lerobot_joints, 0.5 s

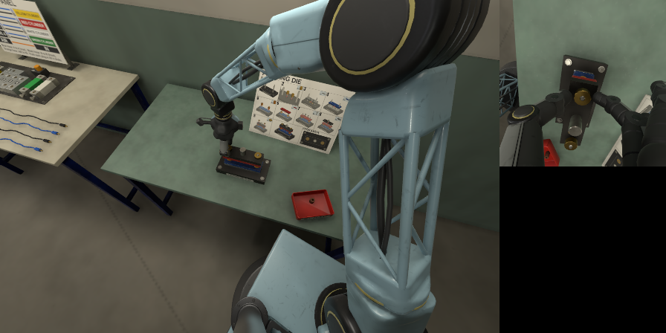R joints -44 35 23 103 -18 46 52, 374 579 144, 0 0 -100, 91 41 0, 35, tips 0 -31 176, 30 114 166, 0 28 178, -30 114 166. Torso joints 486. Camera -3 239 821, 43 27 -86, 53 -85 0
{"j1.pos": -44.2, "j2.pos": 34.7, "j3.pos": 23.0, "j4.pos": 103.2, "j5.pos": -18.3, "j6.pos": 45.6, "j7.pos": 52.3, "grip.pos": 23, "thumb_x.pos": 0.0, "thumb_y.pos": -30.9, "thumb_z.pos": 175.9, "index_x.pos": 30.3, "index_y.pos": 113.6, "index_z.pos": 165.8, "middle_x.pos": 0.0, "middle_y.pos": 27.5, "middle_z.pos": 178.1, "ring_x.pos": -30.3, "ring_y.pos": 113.9, "ring_z.pos": 165.7, "t1.pos": 485.8}

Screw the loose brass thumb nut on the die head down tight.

{"j1.pos": -34.8, "j2.pos": 37.8, "j3.pos": 36.0, "j4.pos": 103.2, "j5.pos": -28.5, "j6.pos": 48.0, "j7.pos": 10.7, "grip.pos": 16, "thumb_x.pos": 0.0, "thumb_y.pos": -24.8, "thumb_z.pos": 175.8, "index_x.pos": 30.3, "index_y.pos": 124.6, "index_z.pos": 156.8, "middle_x.pos": 0.0, "middle_y.pos": 21.4, "middle_z.pos": 178.1, "ring_x.pos": -30.3, "ring_y.pos": 124.9, "ring_z.pos": 156.7, "t1.pos": 486.1}
